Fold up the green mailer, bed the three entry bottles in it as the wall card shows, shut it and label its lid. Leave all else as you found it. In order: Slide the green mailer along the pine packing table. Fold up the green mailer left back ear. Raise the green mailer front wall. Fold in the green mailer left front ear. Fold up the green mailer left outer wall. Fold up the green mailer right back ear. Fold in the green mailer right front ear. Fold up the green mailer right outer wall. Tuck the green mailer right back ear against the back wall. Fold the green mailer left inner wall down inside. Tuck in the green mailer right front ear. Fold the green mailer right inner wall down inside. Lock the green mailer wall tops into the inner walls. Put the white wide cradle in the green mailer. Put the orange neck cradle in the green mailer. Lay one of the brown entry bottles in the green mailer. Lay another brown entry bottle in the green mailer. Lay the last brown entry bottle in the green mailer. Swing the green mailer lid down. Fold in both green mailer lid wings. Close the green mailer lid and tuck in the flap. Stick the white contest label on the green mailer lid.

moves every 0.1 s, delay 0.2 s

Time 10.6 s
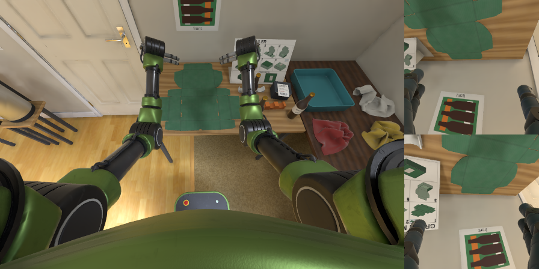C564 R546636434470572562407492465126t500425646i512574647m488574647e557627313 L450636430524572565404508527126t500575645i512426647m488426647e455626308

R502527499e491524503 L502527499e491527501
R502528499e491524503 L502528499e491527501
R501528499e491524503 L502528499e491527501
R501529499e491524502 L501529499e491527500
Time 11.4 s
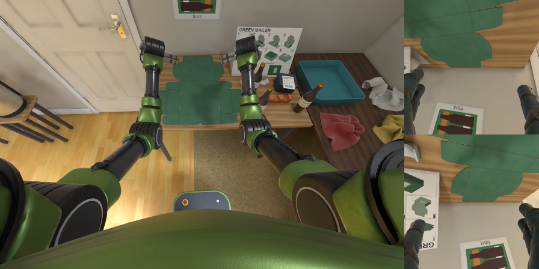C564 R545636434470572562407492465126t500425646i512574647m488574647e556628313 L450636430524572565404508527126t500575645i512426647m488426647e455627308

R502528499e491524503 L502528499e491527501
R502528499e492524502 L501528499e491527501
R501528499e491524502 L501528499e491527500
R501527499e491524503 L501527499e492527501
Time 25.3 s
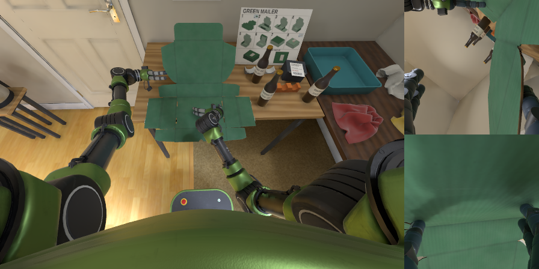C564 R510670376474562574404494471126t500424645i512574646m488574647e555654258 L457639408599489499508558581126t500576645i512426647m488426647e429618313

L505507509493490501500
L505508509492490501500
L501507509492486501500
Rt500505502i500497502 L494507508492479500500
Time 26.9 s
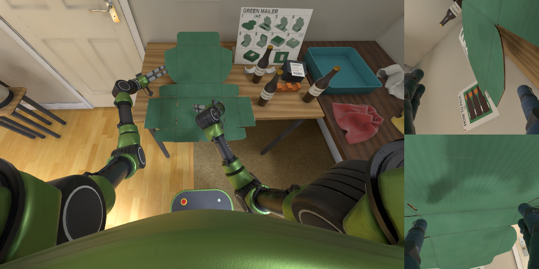C564 R510663375474564572405493471126t500426646i512573647m488574647e554654259 L448644415583492555466571562126t500575645i512426647m488426647e436639291

L502500499
R501499499 L502498499
R501495499e493493507 L502494499e493491503
R501488500e493486507 L502487499e493484503
R501481500e494478507 L502480499e493476503
R501475499e493473507 L502474498e493472503
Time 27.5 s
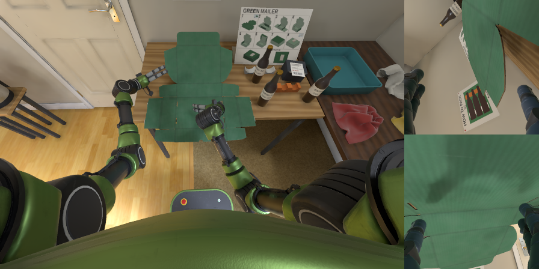C564 R510662375474564572405493471126t500425646i512574647m488574647e554653259 L448643415583492555466571562126t500575645i512426647m488426647e436639291

R502470499e493471508 L501469498e493470503
R502468499e493471508 L501467498e493469503
R502470500e493471508 L501469499e493469504
R501473500e493471507 L502472499e493469503
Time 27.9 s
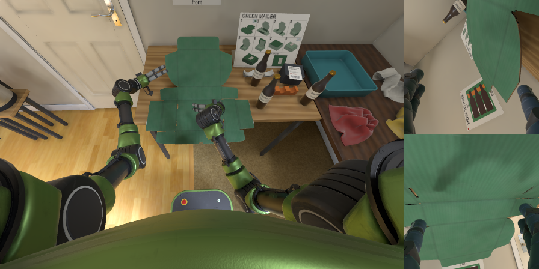C564 R510661375474564572405493471126t500425646i512574647m488574647e554652259 L448642415583492555466571562126t500575645i512426647m488426647e436638291

R501474499e493471507 L502473499e493469503
R501474499e493471507 L502473499e493469503
R502475499e493471507 L502474499e493469503
R502474499e493471507 L502473499e493469503
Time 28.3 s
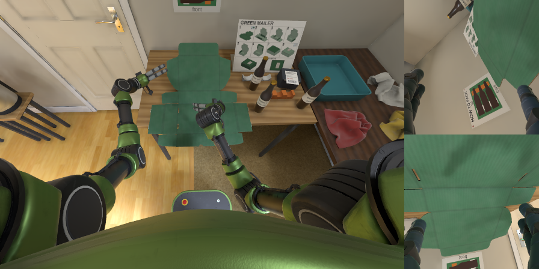C564 R510661375474564572405493471126t500425646i512574647m488574647e554653259 L448642415583492555466571562126t500575645i512426647m488426647e437639291

R502474499e493471507 L502473498e493469503
R502473499e493471508 L502472498e493469503
R502473500e493471508 L502472498e493469503
R502473500e493471508 L501472499e492469504
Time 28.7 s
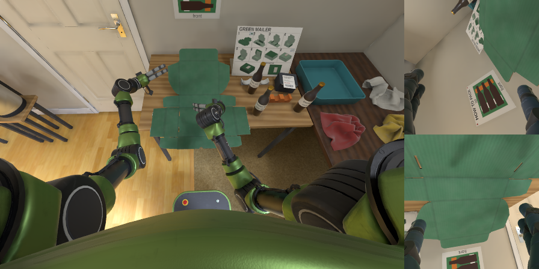C564 R510661375474564572405493471126t500425646i512574647m488574647e554652259 L448642415583492555466571562126t500575645i512426647m488426647e437638291

R501474500e493471508 L501473499e492469504
R501474499e493471508 L501473499e492469504
R501475499e493471507 L502474499e492469503
R502475499e493471507 L502474499e492469503
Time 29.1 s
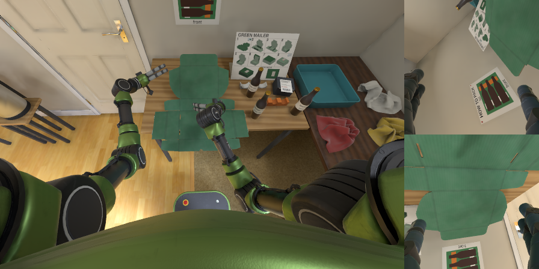C564 R510661375474564572405493471126t500425646i512574647m488574647e554652259 L448642415583492555466571562126t500575645i512426647m488426647e437638291

R502475499e493471507 L502474498e492469503
R502476499e493471507 L502475498e492469503
R502479500e493471507 L502478498e492469503
R502485500e493477507 L502484499e492475504
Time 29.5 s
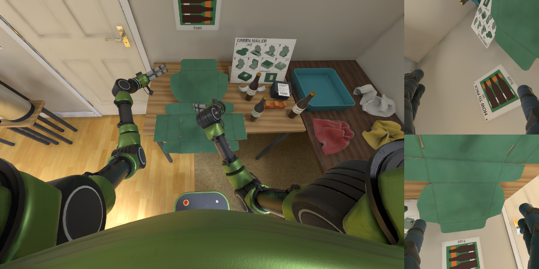C564 R511661375474564572405493471126t500425646i512574647m488574647e555652259 L448642415583492555466571562126t500575645i512426647m488426647e437638290

R502492500e493485507 L502491499e492483504
R502497499
hold
hold
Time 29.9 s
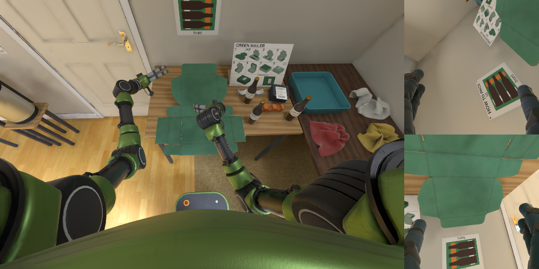C564 R511663375474564572405493471126t500425646i512574647m488574647e555654259 L449644415583492555466571562126t500575645i512426647m488426647e438640291

hold
R502513502497498498500 L502520501498502508500
R503527504494496497500 L503541504496504515500
R503539506492494495500 L504558506494505521500
R503543507491493495500 L504562506493506523500
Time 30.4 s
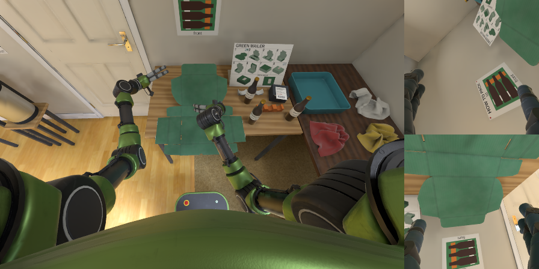C564 R511664375474565571405494470126t500425646i512574647m488574647e555654259 L449647415584496554464570561126t500575645i512426647m488426647e437639292

R502544506491493495500 L504563503493507524500
R502544505491493495500 L505563501493507525500
R503544504491493495500 L505563498493508525500
R503544504490493495500 L505562495492508525500
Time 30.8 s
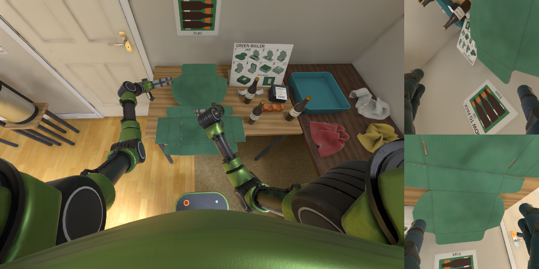C564 R511679377473574562407496463126t500425646i512574647m488574647e554653261 L449668417586521547452564560126t500575645i512426647m488426647e437634298

R503546504490493495500 L506561490492510525500
R504547505490493495500 L508561484491511525500
R504547505490493495500 L510558478490513524500
R504546503489492495500 L513554471489514523500
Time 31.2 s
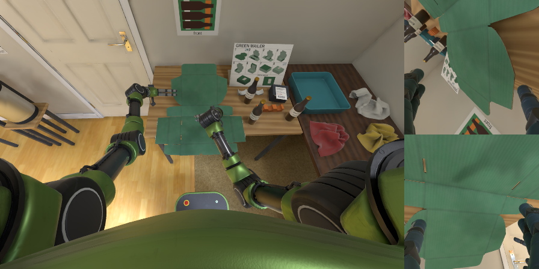C564 R511694379473582551410497456126t500425646i512574647m488574647e553652265 L451690416580548535441554560126t500575645i512426647m488426647e439629304

R504544502490492495500 L515548462487515521500
R503542501490493496500 L517540458486515518500
R503538500 L513526467489511512500
R502535499 L508513481
